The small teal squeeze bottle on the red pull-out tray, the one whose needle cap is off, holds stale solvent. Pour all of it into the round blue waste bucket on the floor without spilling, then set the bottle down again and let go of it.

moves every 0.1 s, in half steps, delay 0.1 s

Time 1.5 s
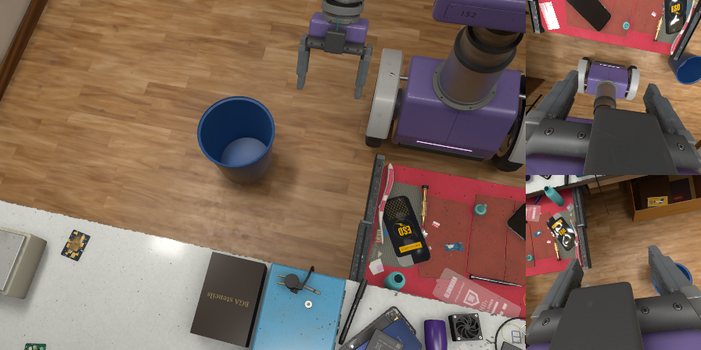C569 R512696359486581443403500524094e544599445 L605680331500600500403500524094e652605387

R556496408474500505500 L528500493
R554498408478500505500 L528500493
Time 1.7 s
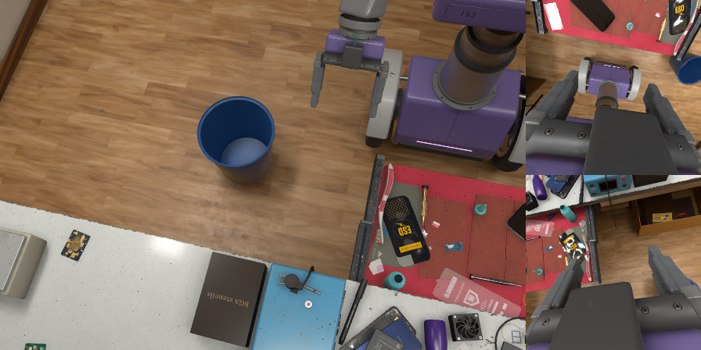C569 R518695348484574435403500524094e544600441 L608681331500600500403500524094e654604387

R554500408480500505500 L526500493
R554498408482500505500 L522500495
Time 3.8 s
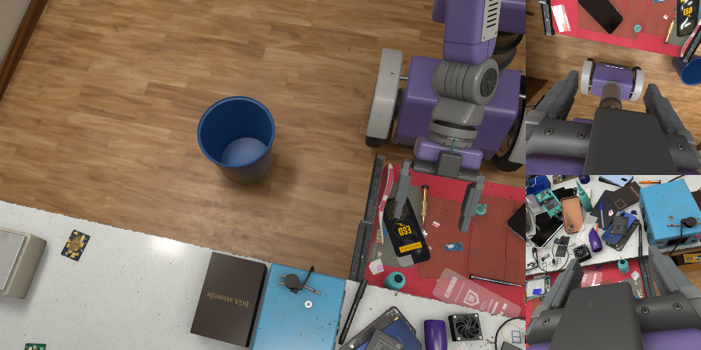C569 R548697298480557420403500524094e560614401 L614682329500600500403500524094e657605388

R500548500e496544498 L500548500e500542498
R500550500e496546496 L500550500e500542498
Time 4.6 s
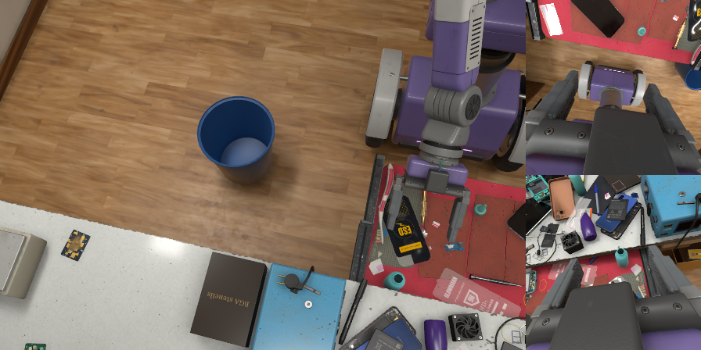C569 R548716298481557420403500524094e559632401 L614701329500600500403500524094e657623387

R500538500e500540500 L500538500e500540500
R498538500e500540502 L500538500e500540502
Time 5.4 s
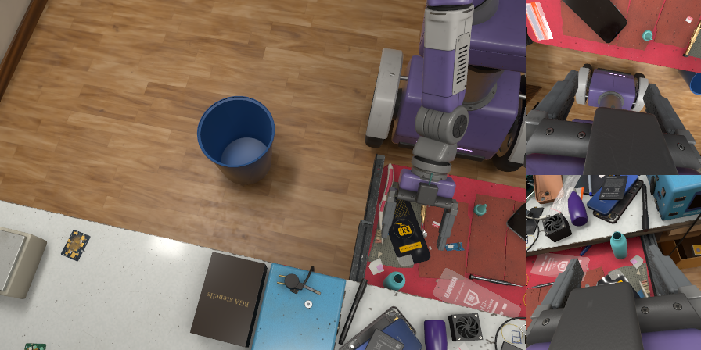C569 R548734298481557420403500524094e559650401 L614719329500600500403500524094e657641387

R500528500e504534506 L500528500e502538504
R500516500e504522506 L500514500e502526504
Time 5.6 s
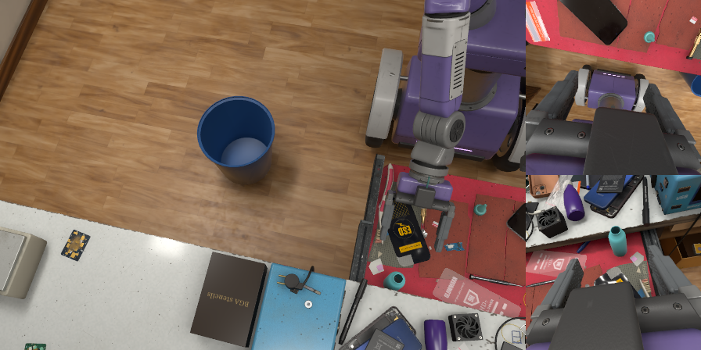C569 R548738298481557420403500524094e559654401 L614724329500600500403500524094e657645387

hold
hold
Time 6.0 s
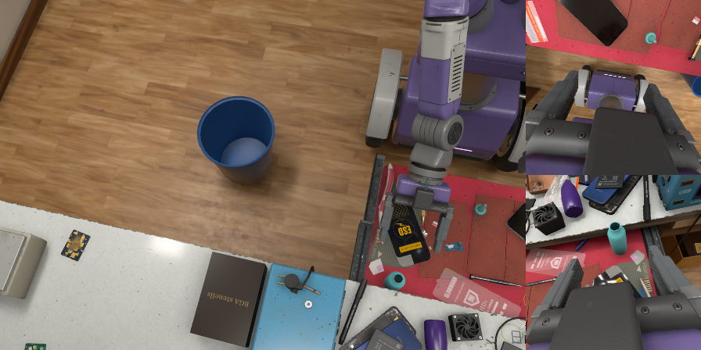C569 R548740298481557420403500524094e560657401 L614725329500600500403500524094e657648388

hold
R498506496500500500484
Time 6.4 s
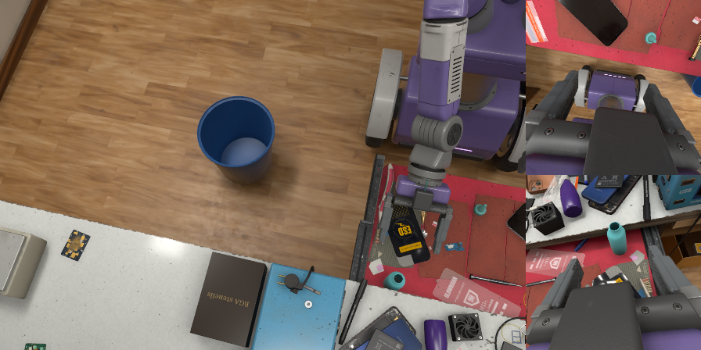C569 R548741298480557420403500524094e560657401 L614725329500600500403500524094e657648388

R481534465500500500460
R480540453500500500463
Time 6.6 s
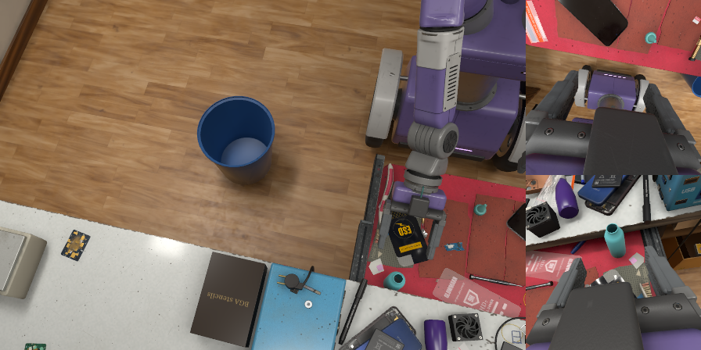C569 R546744294481557420403500524077e559660399 L614725329500600500403500524094e657648388

R480542449
R486536453
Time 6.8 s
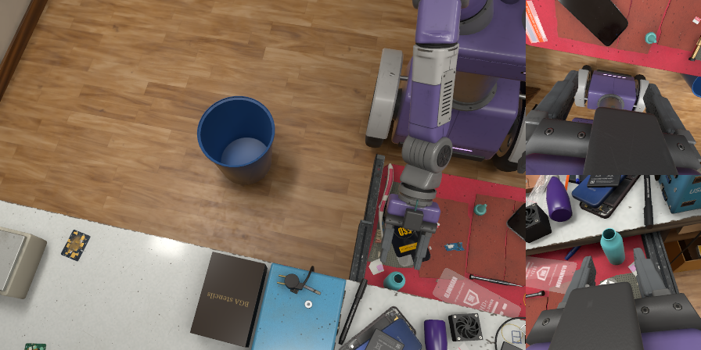C569 R544749289481557421403500524049e558665394 L614725329500600500403500524094e657648388

R488528462
R493520472
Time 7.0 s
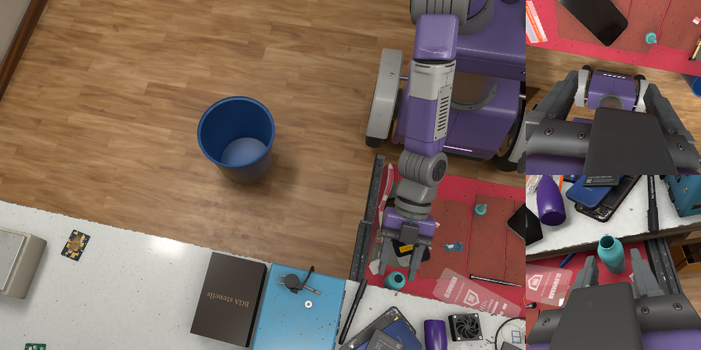C569 R542752284481558421403500524047e558670390 L614726329500600500403500524094e657648388

R495514482
R498506490
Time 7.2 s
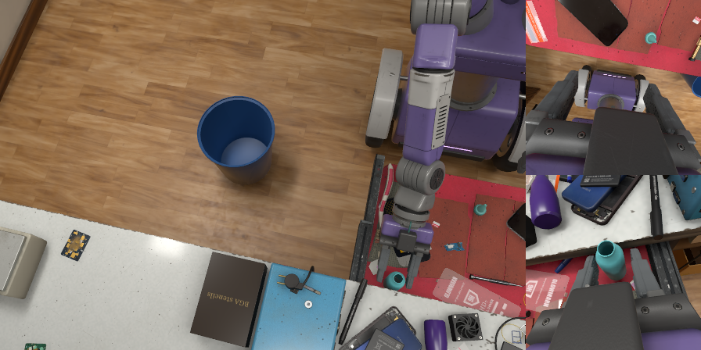C569 R542754281481557420403500524047e558674387 L614726329500600500403500524094e657648388

R500502498
hold
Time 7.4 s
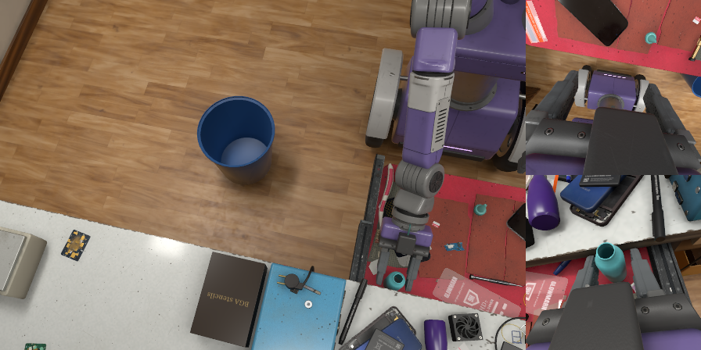C569 R541755281481557420403500524047e559675387 L614726329500600500403500524094e657648388

hold
R500500500500500500497
hold
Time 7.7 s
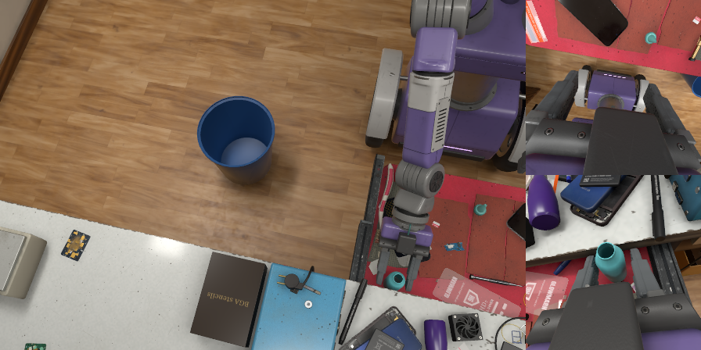C569 R541755281481557420403500524047e559675387 L614726329500600500403500524094e657648388

hold
R500500500500500500497
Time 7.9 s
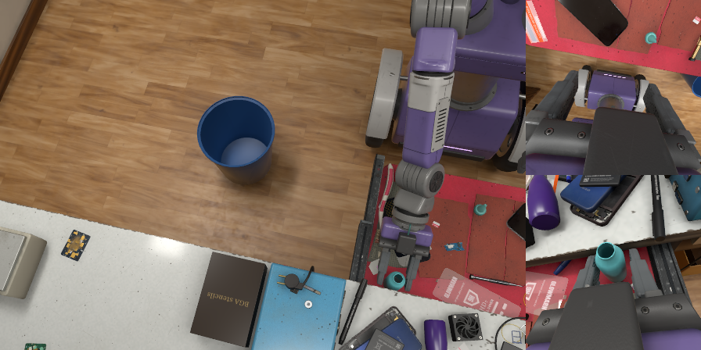C569 R541755281481557420403500524044e559675387 L614726329500600500403500524094e657648388

hold
R500500500500500500497
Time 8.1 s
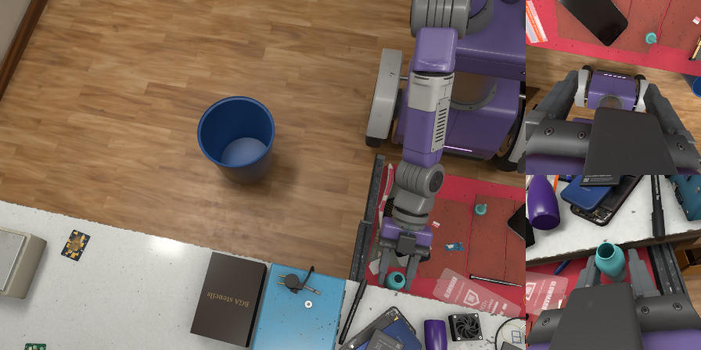C569 R541755281481557420403500524041e559675387 L614726329500600500403500524094e657648388

hold
R500500500500500500497
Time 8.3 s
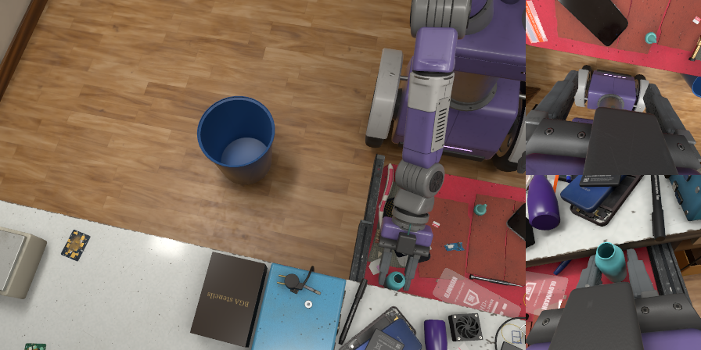C569 R541755281481557420403500524038e559675387 L614726329500600500403500524094e657648388

hold
R500500500500500500497
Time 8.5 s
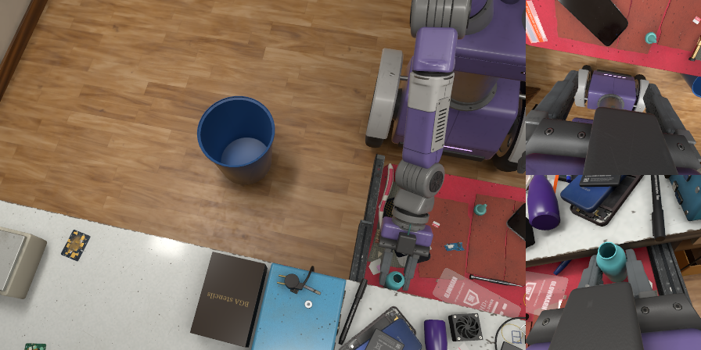C569 R541755281481557420403500524035e559675387 L614726329500600500403500524094e657648388

hold
hold
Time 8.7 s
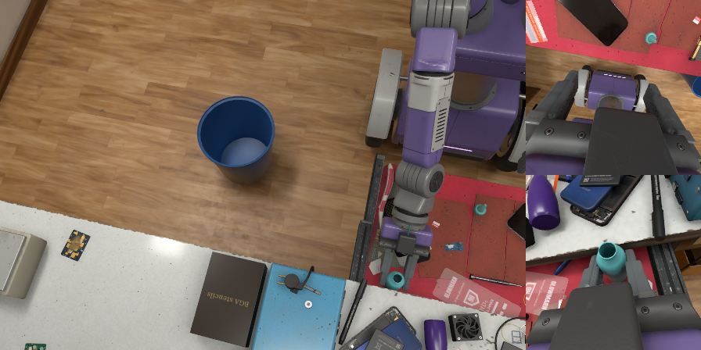C569 R541755281481557420403500524034e559675387 L614726329500600500403500524094e657648388

R500498500
R498488502
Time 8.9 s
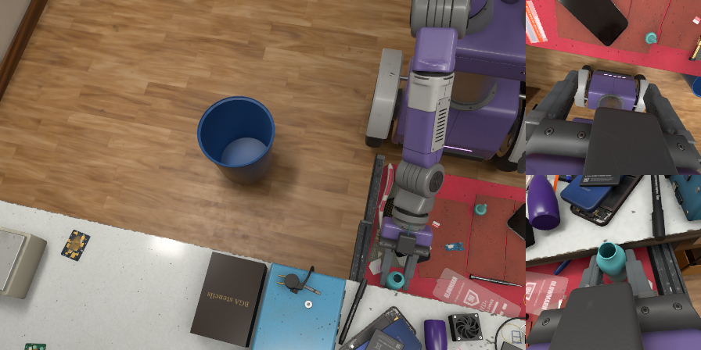C569 R541755281481557420403500524034e559675387 L614726329500600500403500524094e657648388

R496478506500500502500
R489464518500502502500
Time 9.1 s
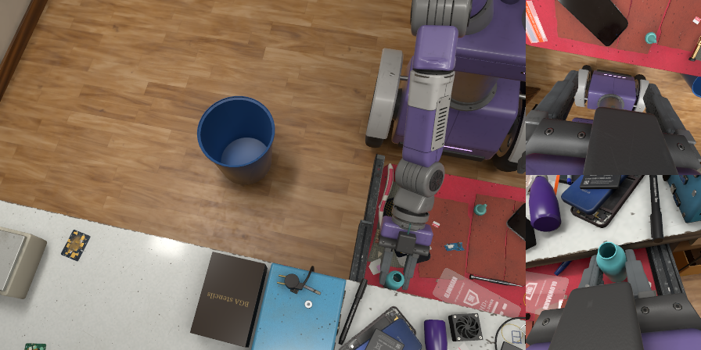C569 R541753281480557420403500524034e559674387 L614726329500600500403500524094e657648388

R475456533500506500500
R450458550500510500500
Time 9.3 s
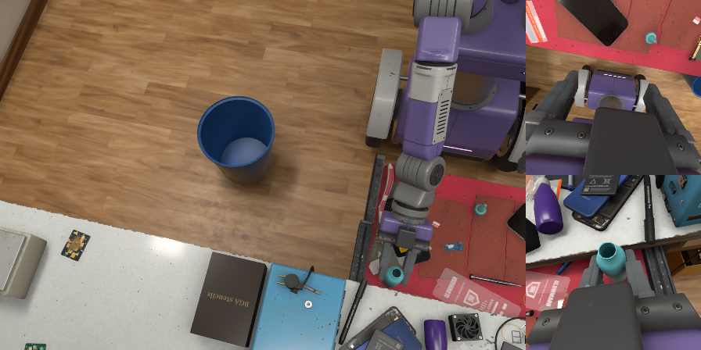C569 R539749284479557421403499525034e559671389 L614726329500600500403500524094e657648388

R432468561500514500500
R419482567500516500500
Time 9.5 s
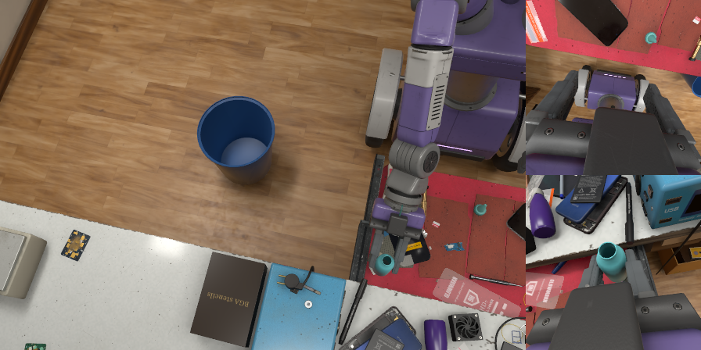C569 R533745290476557422404499529034e558666393 L614726329500600500403500524094e657648388

R413494568502518500500
R413504566502520500500
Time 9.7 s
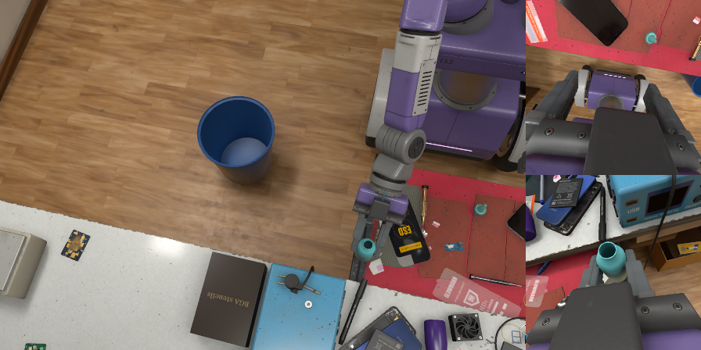C569 R524743297471557423406500535034e554663398 L614726329500600500403500524094e657648388

R413512566500522500500
R413522566500524500500
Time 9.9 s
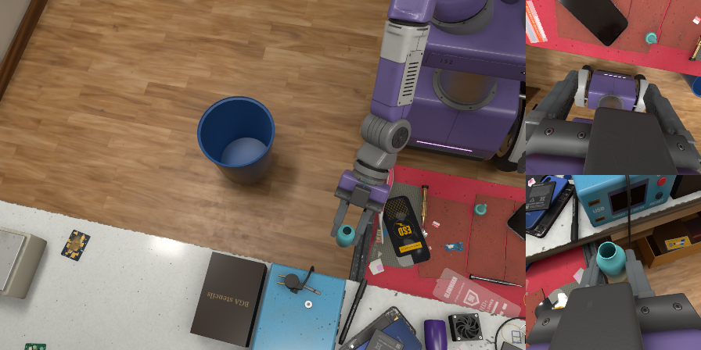C569 R515744304465558426410499543034e551661402 L614726329500600500403500524094e657648388

R415530566500524500500
R421540563500526500500e466514511
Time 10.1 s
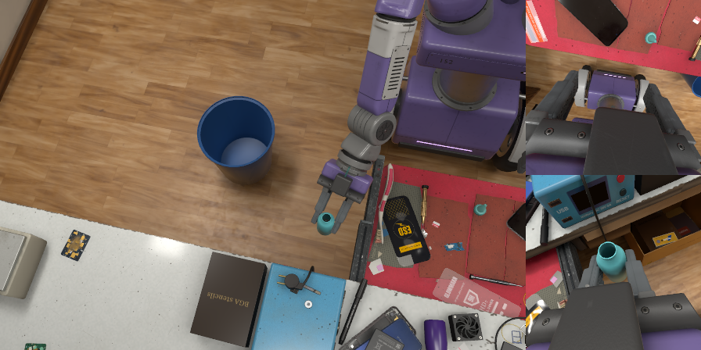C569 R505746312458558430414499551034e547661404 L614726329500600500403500524094e657648388

R423548563500528502500
R427556563502526502500
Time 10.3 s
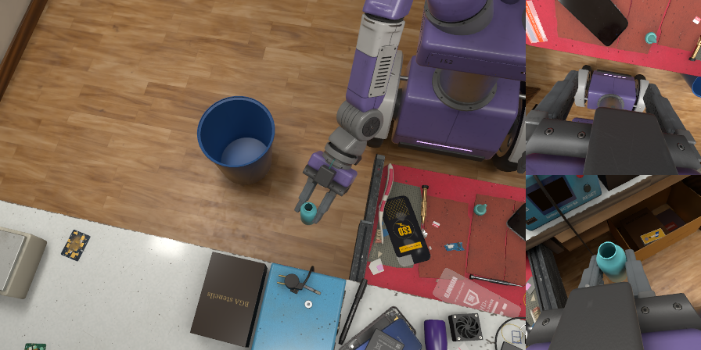C569 R496751319451557434419500559034e544662406 L614726329500600500403500524094e657648388

R433562563504524502500
R437566565506520502500
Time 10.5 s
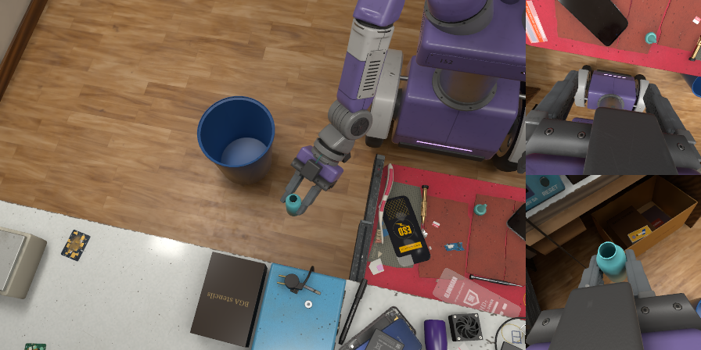C569 R489757326445558440425498566034e540665406 L614726329500600500403500524094e657648388

R441566565506518502500
R441566565508514502500
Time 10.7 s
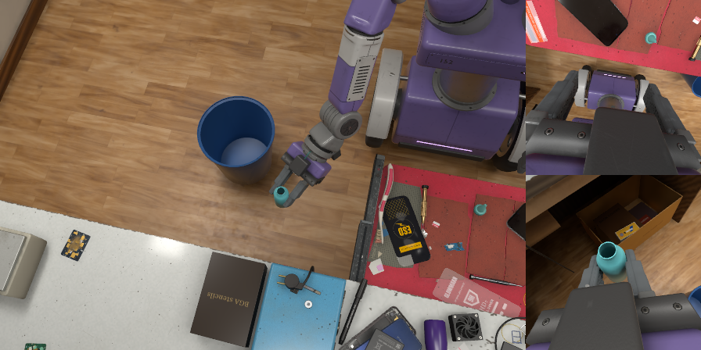C569 R482765333440559445430496572034e537668405 L614726329500600500403500524094e657648388

R443566564510512502500
R443564566510510502500
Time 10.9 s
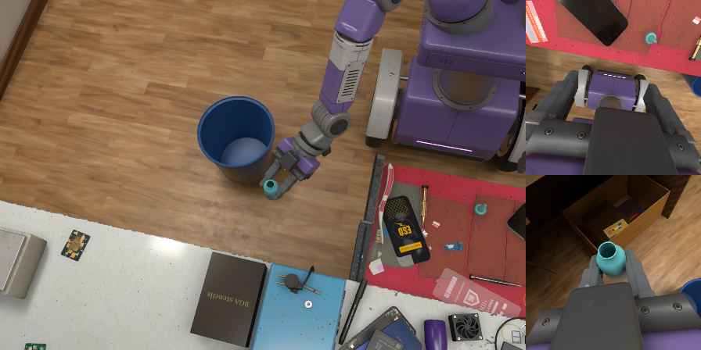C569 R475772340437560450434493575034e534673404 L614726329500600500403500524094e657648388

R443564566510506504500
R443564568510504502500
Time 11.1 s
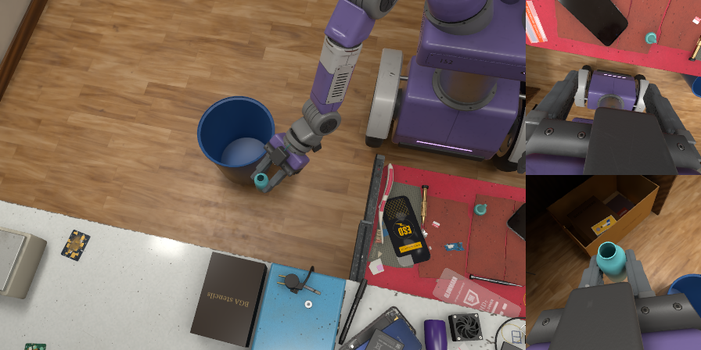C569 R469779347435561455437490577034e531677404 L614726329500600500403500524094e657648388

R445562568512504502500
R445560568512502502500
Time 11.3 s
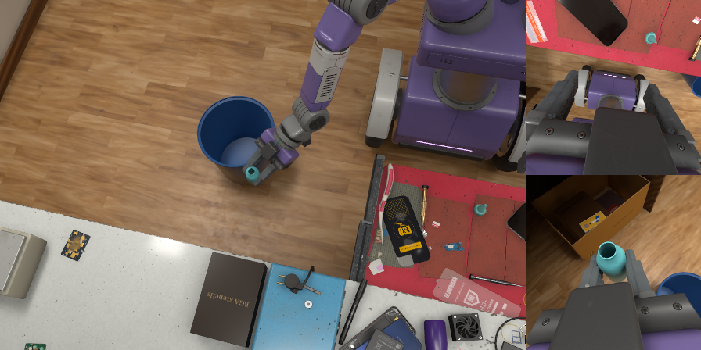C569 R463786355434563458438487577034e526682405 L614726329500600500403500524094e657648388

R445560570512500502500
R445560572514500501500
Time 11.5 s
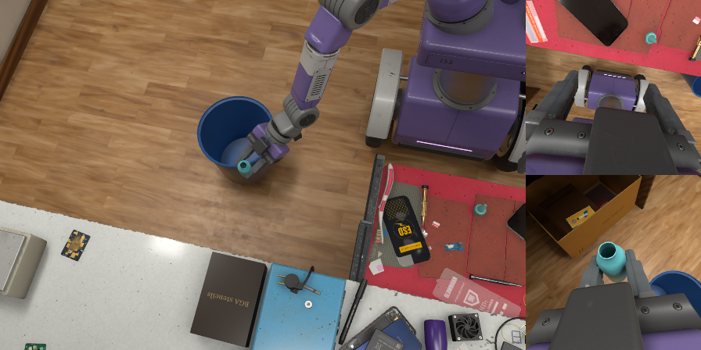C569 R457793362434564461438482577034e522687407 L614726329500600500403500524094e657648388

R447558572514498501500
R449558574514496501500
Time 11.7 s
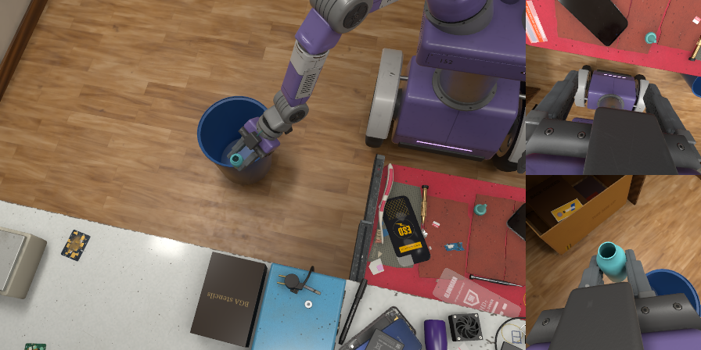C569 R451799370433566465438478576034e519692409 L614726329500600500403500524094e657648388

R449558576516496501500
R449556576518494501500
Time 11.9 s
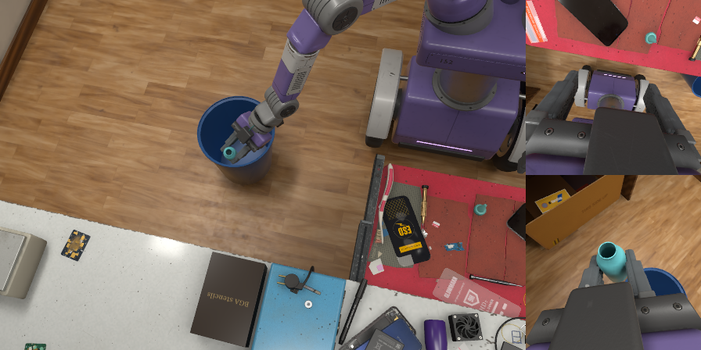C569 R445806379434567467437474573034e515698412 L614726329500600500403500524094e657648388

R451554578518494501500
R455554582518492501500
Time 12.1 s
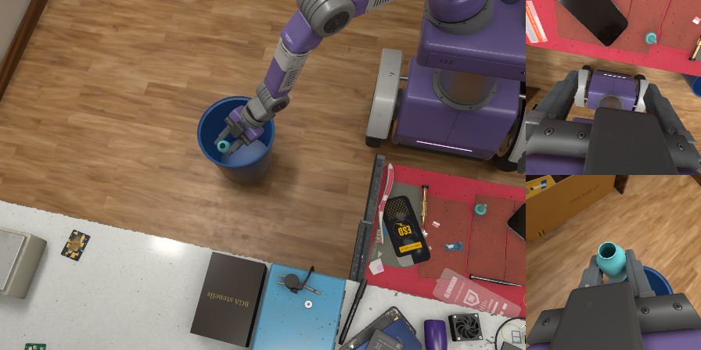C569 R439812387434569471436468570034e512704416 L614726329500600500403500524094e657648388

R457554582520490501500
R459552584520488499500
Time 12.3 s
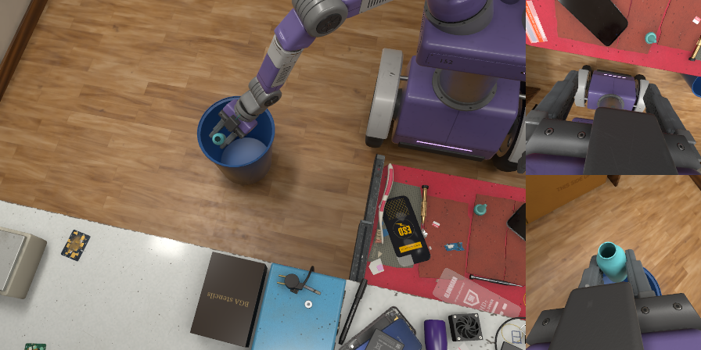C569 R434818396435571473434463565034e509709420 L614726329500600500403500524094e657648388

R462550586522486499500
R466548589524482501500
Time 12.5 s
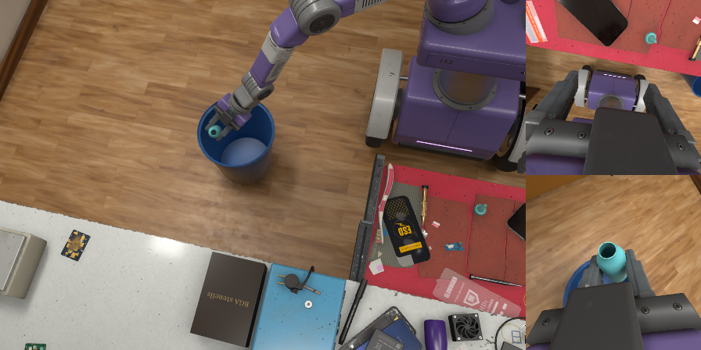C569 R430824405436573476430459559034e506715425 L614726329500600500403500524094e657648388

R474546587524480501500
R479536579522482501500
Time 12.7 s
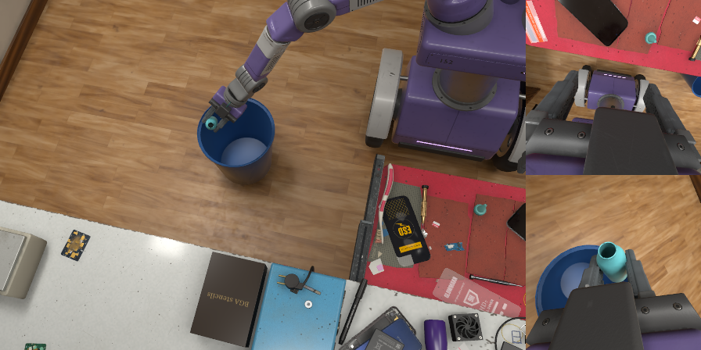C569 R427829415438575478427453549034e505721432 L614726329500600500403500524094e657648388

R487526563518484501500
R494518540512490502500
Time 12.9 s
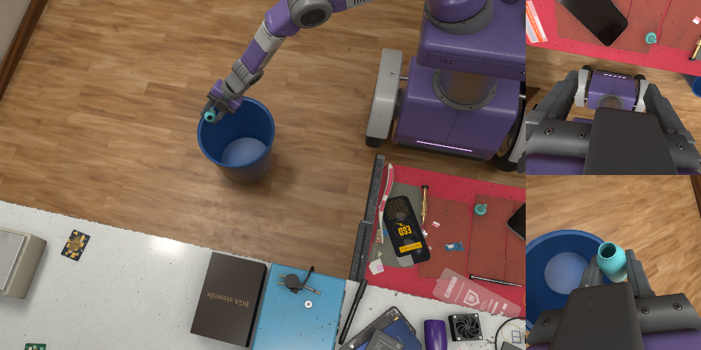C569 R425833423439577480424449540034e504726438 L614726329500600500403500524094e657648388

R497510524508494500500
R498502510
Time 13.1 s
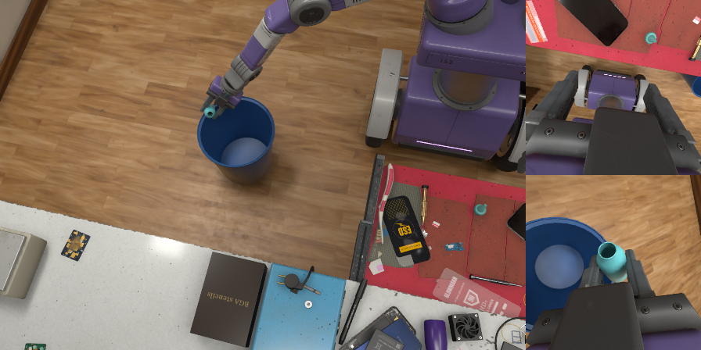C569 R424835427439577481423448536034e504728442 L614726329500600500403500524094e657648388

hold
R500500498
